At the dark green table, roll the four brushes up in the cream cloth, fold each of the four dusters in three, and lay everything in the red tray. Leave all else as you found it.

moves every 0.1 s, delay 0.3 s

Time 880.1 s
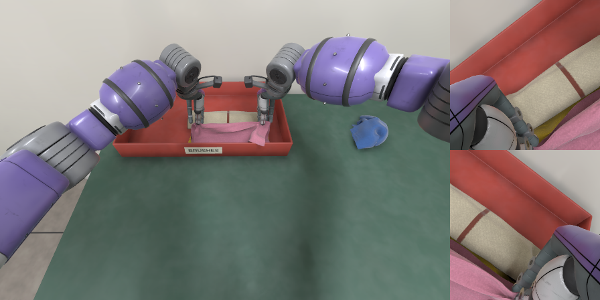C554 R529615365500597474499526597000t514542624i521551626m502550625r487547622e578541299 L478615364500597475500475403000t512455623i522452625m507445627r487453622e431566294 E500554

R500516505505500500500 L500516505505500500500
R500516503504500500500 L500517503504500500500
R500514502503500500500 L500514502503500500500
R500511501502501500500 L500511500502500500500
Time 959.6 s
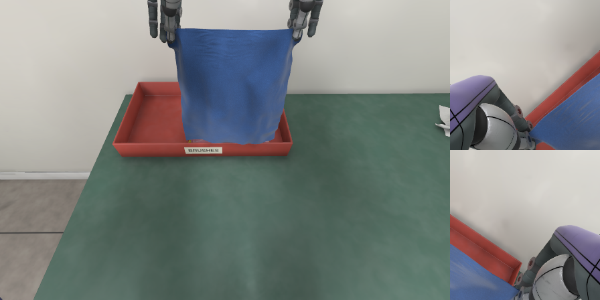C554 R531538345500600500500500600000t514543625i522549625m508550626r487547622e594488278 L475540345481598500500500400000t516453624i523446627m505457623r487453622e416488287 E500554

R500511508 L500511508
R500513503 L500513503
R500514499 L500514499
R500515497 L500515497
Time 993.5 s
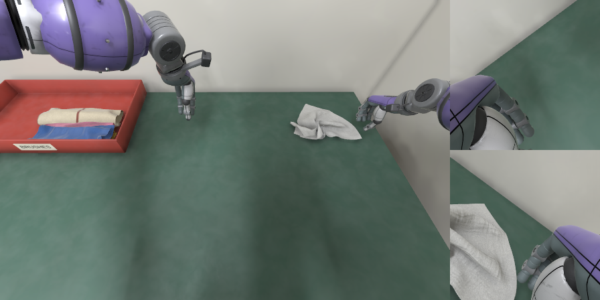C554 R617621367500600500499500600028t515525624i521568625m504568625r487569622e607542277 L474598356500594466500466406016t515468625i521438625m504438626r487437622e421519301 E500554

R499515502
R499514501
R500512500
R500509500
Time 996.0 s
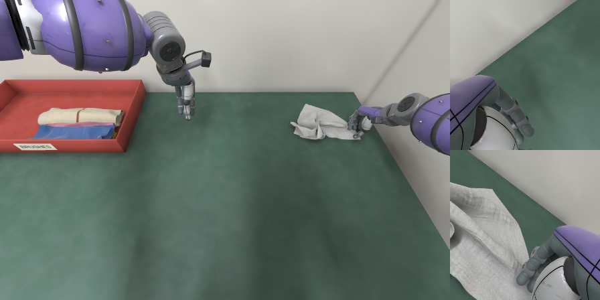C554 R616633369500600500499500600020t515528624i521563625m504563625r487563622e599553282 L474598356500594466500466406016t515468625i521438625m504438626r487437622e421519301 E500554

Rt500505500i500494500m500495500r500494500
Rt500505500i500494500m500495500r500494500
Rt500506500i500494500m500495500r500494500
R499504500t500506500i500493499m500495500r500494500
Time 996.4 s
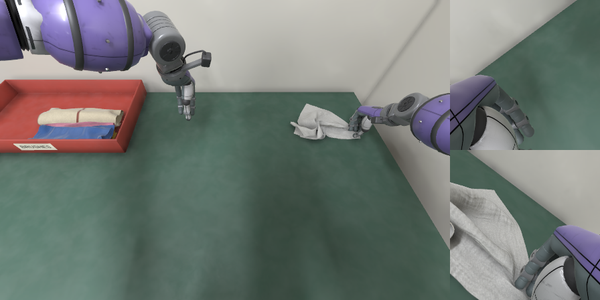C554 R616633369500600500499500600010t515532625i521557626m504557625r487556622e599552282 L474598356500594466500466406016t515468625i521438625m504438626r487437622e421519301 E500554

Rt500507500m501495500
Ri500495499m501495500
R500504499t502518494i499490496m501495498
Rt504531485i498483492m501491495
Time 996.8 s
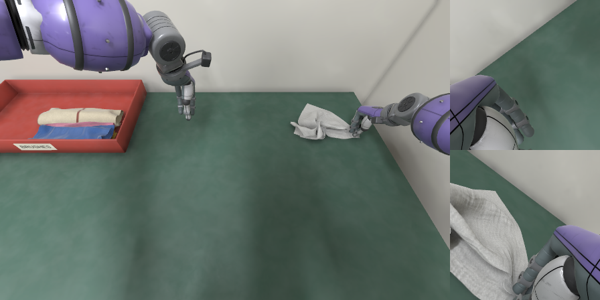C554 R616633369500600500499500600000t515537625i521551626m503551626r487548622e599552282 L474598356500594466500466406016t515468625i521438625m504438626r487437622e421519301 E500554

Rt506540477i497478488m501488493
hold
hold
hold
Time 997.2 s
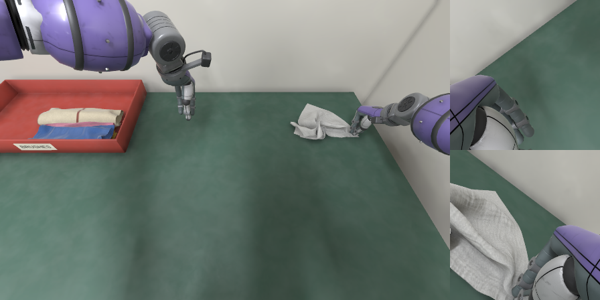C554 R616633369500600500499500600000t513543624i521548625m505548625r487547622e599552282 L474598356500594466500466406016t515468625i521438625m504438626r487437622e421519301 E500554

R500504499t507534480
hold
hold
hold
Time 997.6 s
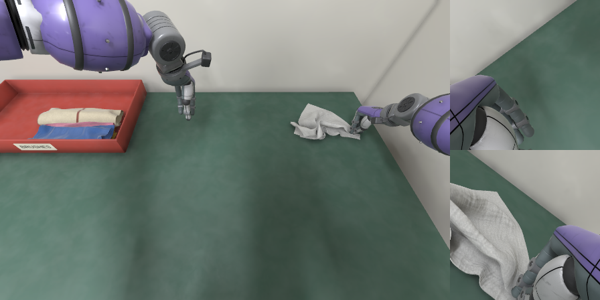C554 R616633369500600500499500600000t513546623i521547625m503547625r487547622e599553282 L474598356500594466500466406016t515468625i521438625m504438626r487437622e421519301 E500554

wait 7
R499496499500500500500
R497490497
R494482495500501500500
R492477493
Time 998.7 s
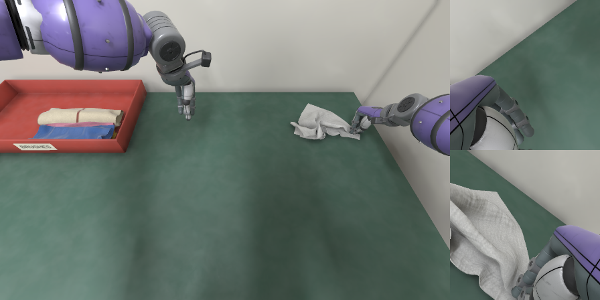C554 R616633369500600500499500600000t513546623i521547625m503547625r487547622e599553282 L474598356500594466500466406016t515468625i521438625m504438626r487437622e421519301 E500554

R491474493501501500500
R490475492501501500500
R488476491502502501500
R487477491502502501500t503495502i500503501m501503500r500504500e512476488
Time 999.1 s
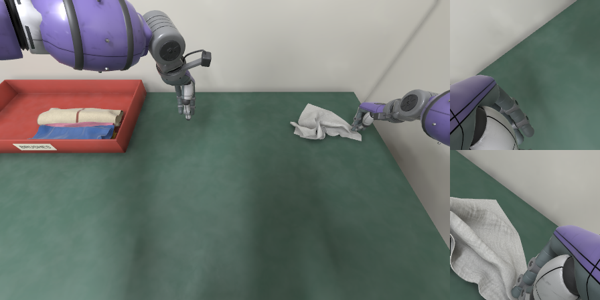C554 R614627367501600500500500600000t512547622i521547625m503548625r487547622e606545278 L474598356500594466500466406016t515468625i521438625m504438626r487437622e421519301 E500554

R485477490502501501500
R484477490502501500500
R485481490502501500500t502512495i499492496m501497498
R486484492502501500500t502512495i499492497
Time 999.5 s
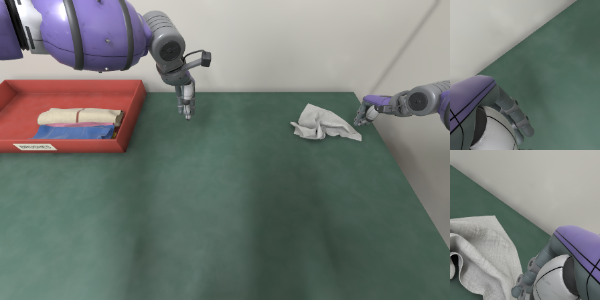C554 R610617364500600503502497600000t513546623i522549625m503548625r487548622e612535273 L474598356500594466500466406016t515468625i521438625m504438626r487437622e421519301 E500554

R489489494t502508497i499496498m500498499
R492491496t501501500i499499500m500499500
R496496498
Rt501501499i500498499m500499500
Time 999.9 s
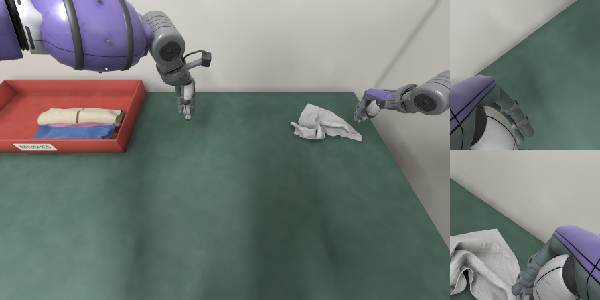C554 R603608360501600506503494600000t513545623i522550625m504550625r487551622e616530267 L474598356500594466500466406016t515468625i521438625m504438626r487437622e421519301 E500554

Rt501500499i500499499
R500500500
hold
Rt501503499
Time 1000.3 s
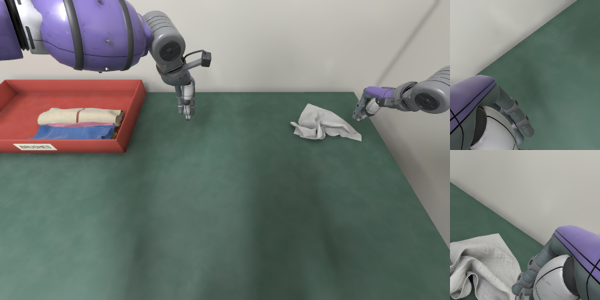C554 R601606359501600507503493600000t513543624i522550625m504551626r487551622e617529265 L474598356500594466500466406016t515468625i521438625m504438626r487437622e421519301 E500554

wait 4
Ri501502501
hold
Rt501502499
Rm500499499
Rt500502499
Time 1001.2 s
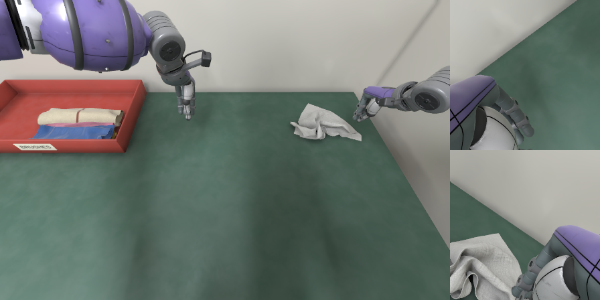C554 R601606359500600507503493600000t513542623i522549625m504550625r487551622e617529265 L474598356500594466500466406016t515468625i521438625m504438626r487437622e421519301 E500554

R501501501500501500500t500501500r500501500
R504504503t500494501i501507501m500506501r500507500
R507508506500501500500t500484501i501516501m500512501r500514500
R510512509500501500500t500479500i500521500m500519500r501515500
R512514511500502500500t500484500i500517500m501515500r501510499
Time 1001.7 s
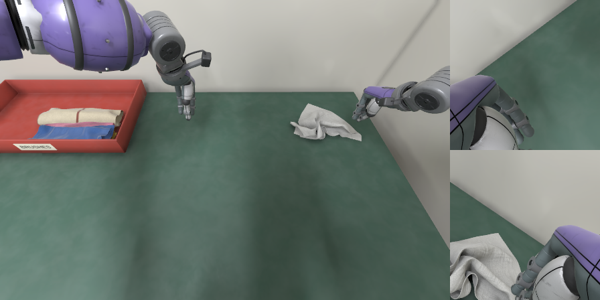C554 R602607360501600507504493600000t513541623i523551626m503551625r487553622e616529266 L474598356500594466500466406016t515468625i521438625m504438626r487437622e421519301 E500554

R512516511499502500500t500492500i499509499r500508500
R512517511499502500500t501498500i499502499
R511517510499502500500m500501500
R511518510500502500500
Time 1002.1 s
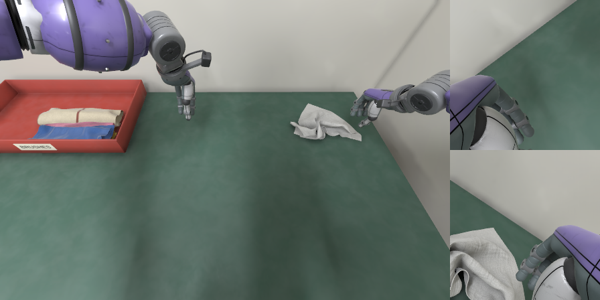C554 R606611363500600506506494600034t513522624i523572627m504569625r488567621e614531269 L474598356500594466500466406016t515468625i521438625m504438626r487437622e421519301 E500554

R511518510500502500500t501501501i499500500
R510519509i499499500
R509519509
R507519508500500500500
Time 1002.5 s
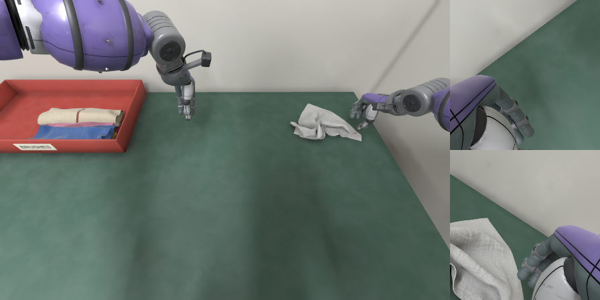C554 R611619367500600505509495599036t514521624i522572626m504571626r487571622e610535275 L474598356500594466500466406016t515468625i521438625m504438626r487437622e421519301 E500554

R504519505
R502518501
R501514500
R500509500
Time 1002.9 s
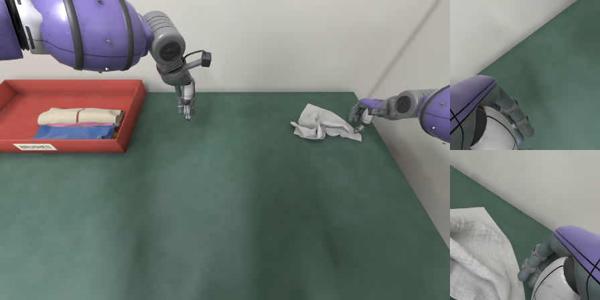C554 R614628371500600504509496599034t515522625i521571626m504571626r487571622e604545280 L474598356500594466500466406016t515468625i521438625m504438626r487437622e421519301 E500554

hold
hold
R500501502
R500502504
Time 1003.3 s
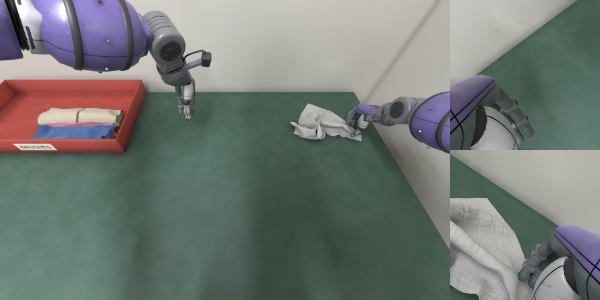C554 R614632371500600505509495599034t515522625i521571626m504571626r487571622e602549281 L474598356500594466500466406016t515468625i521438625m504438626r487437622e421519301 E500554

hold
R500501502
hold
R500500500
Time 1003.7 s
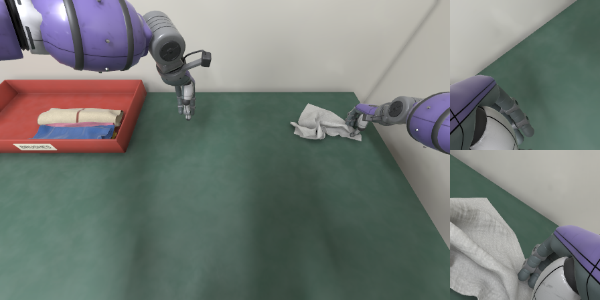C554 R614632372500600504509496599034t515522625i521571626m504571626r487571622e601550281 L474598356500594466500466406016t515468625i521438625m504438626r487437622e421519301 E500554

hold
hold
hold
hold
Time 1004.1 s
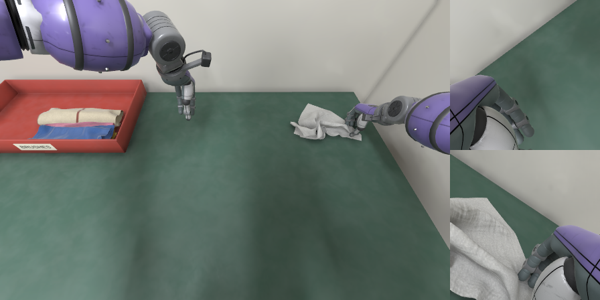C554 R614633372500600505509496599034t515522625i521571626m504571626r487571622e600550282 L474598356500594466500466406016t515468625i521438625m504438626r487437622e421519301 E500554

R500501500
R500503500
R500504500
R500504500
R500505500t500501500
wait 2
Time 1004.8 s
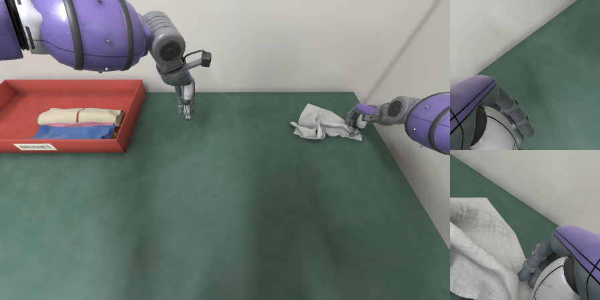C554 R614633372500600505510495599034t515522625i521571626m504571626r487571622e600551282 L474598356500594466500466406016t515468625i521438625m504438626r487437622e421519301 E500554

R499504499t500504500i500496500m500497500r500496500
Rt500506500i500494500m500494500r500494500
Ri500494500r500494500
Rt500505500i500494500m500494500r500494500
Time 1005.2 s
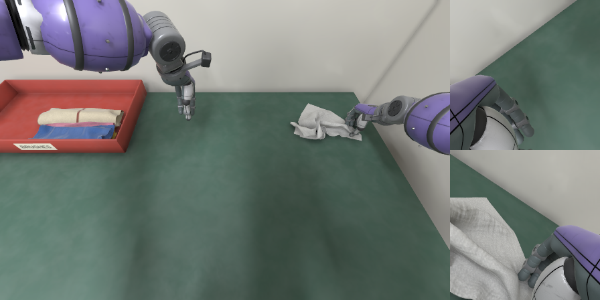C554 R614633372500600504510496599034t515522625i521571626m504571626r487571622e600551282 L474598356500594466500466406016t515468625i521438625m504438626r487437622e421519301 E500554

Rt500505500i500494500m500494500r500494500
Rt500505500i500493500m500494500r500494500
Rt500505500i500493500m500494500r500494500
Rt500505500i500493500m500494500r500494500
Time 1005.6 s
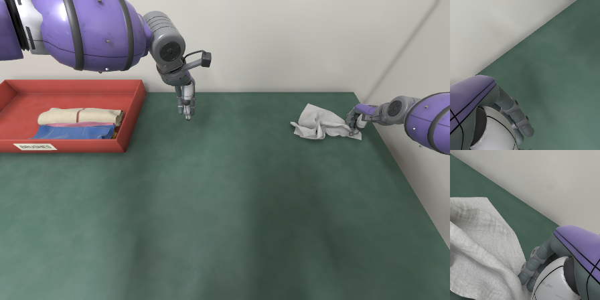C554 R614633372500600504510496599021t515527625i521563626m504564626r487563622e600551282 L474598356500594466500466406016t515468625i521438625m504438626r487437622e421519301 E500554

Rt501505500i500493500m500494500r500494499
Rt501505500i500493499m500494500r500494499
Rt500505500i500493498m500494499r500494500
Rt500506500m500494499r500495500
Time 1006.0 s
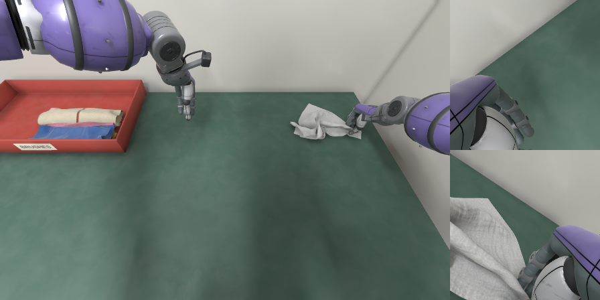C554 R614633372500600504510496599007t514533625i521555626m504556626r487555622e600551282 L474598356500594466500466406016t515468625i521438625m504438626r487437622e421519301 E500554

Rt500503499i500497499m500499499r500496500
Rt502518494i498489496m500495497
Rt504532486i497480491m501490495
Rt506541478i497475487m501487493
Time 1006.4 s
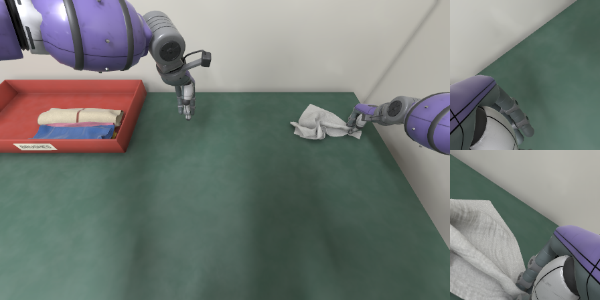C554 R614633372500600505510495599000t515535625i522551626m504550626r487548622e600551282 L474598356500594466500466406016t515468625i521438625m504438626r487437622e421519301 E500554

Ri497475487
hold
hold
hold
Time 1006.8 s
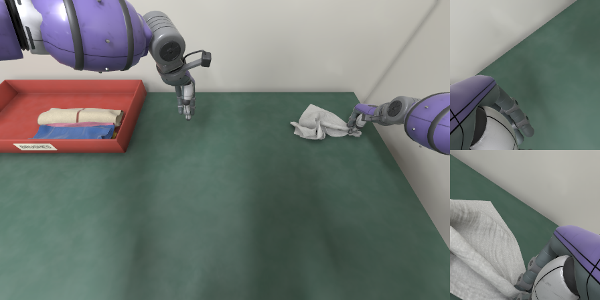C554 R614633372500600505510495599000t515536625i521550626m505550626r487547622e600551282 L474598356500594466500466406016t515468625i521438625m504438626r487437622e421519301 E500554

hold
R500504499
hold
hold
R499505499
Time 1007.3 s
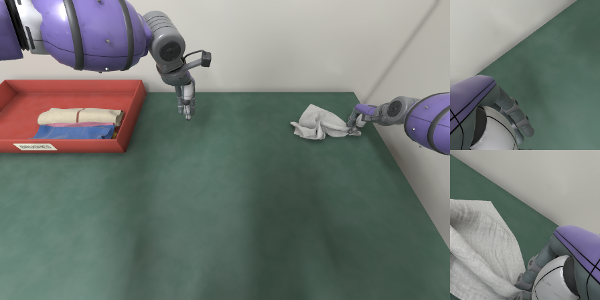C554 R614633372500600505510495599000t514537625i522550626m506551626r487547622e600551282 L474598356500594466500466406016t515468625i521438625m504438626r487437622e421519301 E500554

hold
R499504499
hold
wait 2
Rt507538479
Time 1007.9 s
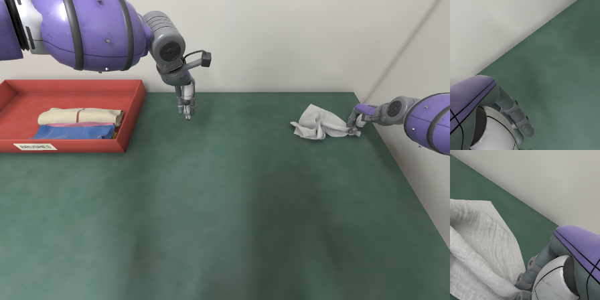C554 R614633372500600505510495599000t514537625i522550626m506550626r487547622e600551282 L474598356500594466500466406016t515468625i521438625m504438626r487437622e421519301 E500554

hold
hold
hold
R500499500
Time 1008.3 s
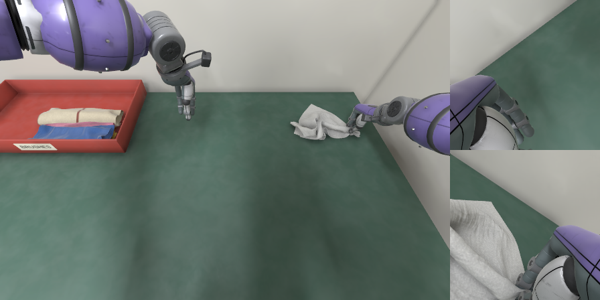C554 R614633372500600505510495599000t513538624i522549625m506550625r487547622e600551282 L474598356500594466500466406016t515468625i521438625m504438626r487437622e421519301 E500554

R499496499
R498491499
R498486499
R498484499
R498484499
R498484498
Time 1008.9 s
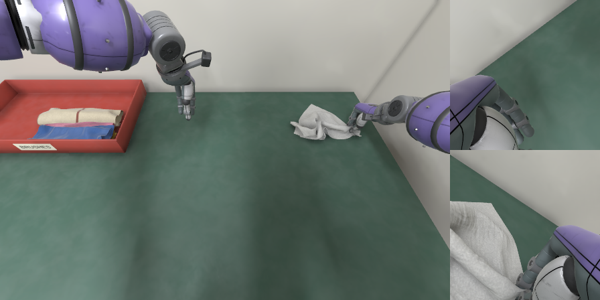C554 R614631372500600505510495599000t513538624i522549625m506551626r487547622e602548281 L474598356500594466500466406016t515468625i521438625m504438626r487437622e421519301 E500554

R498485497
R497486496
R497487497
R498490498
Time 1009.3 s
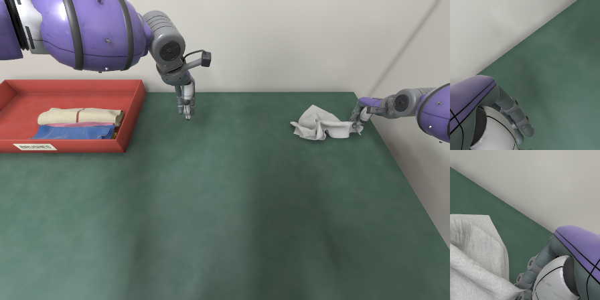C554 R613625372500600505509495599000t513538624i522549625m506551626r487547622e605543280 L474598356500594466500466406016t515468625i521438625m504438626r487437622e421519301 E500554

R499494498
hold
hold
hold
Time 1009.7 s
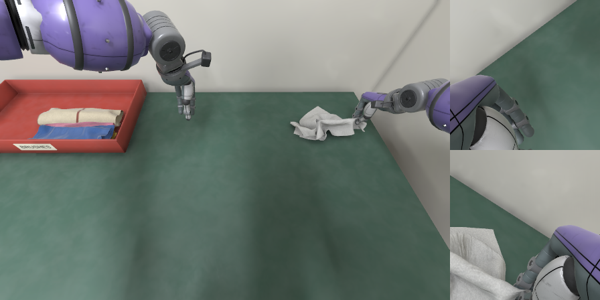C554 R612619370500600505509495599000t513538624i522549625m506551626r487547622e608539277 L474598356500594466500466406016t515468625i521438625m504438626r487437622e421519301 E500554

R494491499501499500500 L499499500501499498500t500503500i500498500m500498500r500498500
R489481498502499500500e507483494 L499498499501499495500t500508500i500492500m500492500r500492500
R483470497503499499500 L497497498502498492500t500513500i500487500m500487500r500487500
R479463496504499499500 L497498497503497490500t500512500i500488500m500488500r500489500
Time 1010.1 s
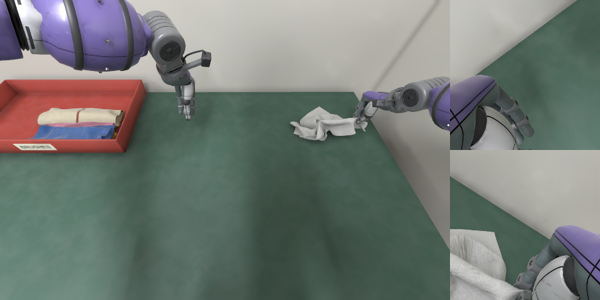C554 R612618370500600505509495599000t513538624i522549625m506551626r487547622e608538277 L474598356501594466500466406016t515469625i521438625m504438626r487437622e420519300 E500554

R477461494505498500500 L497497498503497489500r500493500
R477461494505498500500 L498497497503497489500
R476463493505498500500 L498497497503497489500
R475462493505498500500 L498497497503497489500
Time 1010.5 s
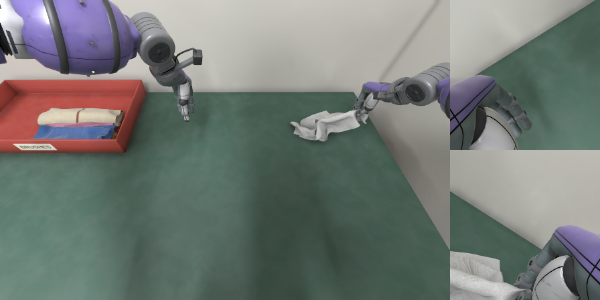C554 R604605369501599510508490599000t513538624i522549625m506551626r487547622e613530271 L473597355513594469500469405042t515482625i521424625m504424626r487424622e413520297 E500554

R474462492504498500500 L498497497503497489500
R474464492504498500500 L498497496503496488500
R473464491505499500500e504490491 L498497495503497487500
R473465490506499500500e504491491 L498498495504497486500
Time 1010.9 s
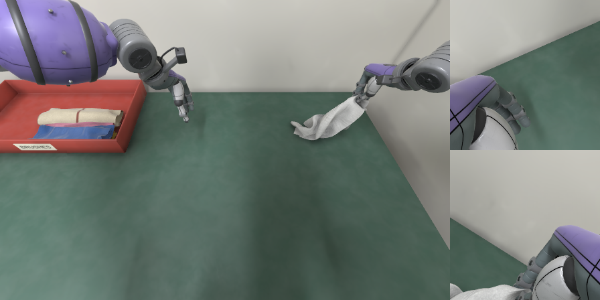C554 R594589366501598518505482598000t513538624i522549625m506551626r487547622e617526265 L473596354529592474499474404046t515483625i521423625m504423626r487422622e405522292 E500554

R473464489506499500500e504492491 L500497495504497486500
R472466487506499500500e503495493 L500498494503498486500
R471465487506499500500e502493495 L502496495504498486500e487507487
R471467486506499500500 L502498494504497486500e488507487
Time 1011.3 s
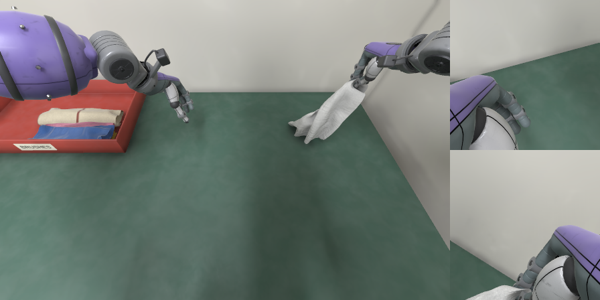C554 R585576363501597524503476597000t513538624i522549625m506551626r487547622e618523262 L473594353544587480499478402046t515483625i521423625m504423626r487422622e399525288 E500554

R471468485506498500500 L503498494503497486500
R471469484506498500500 L503498494503498486500
R470470484505499500500 L504499494504498485500
R469471484505499500500 L504499494504498485500
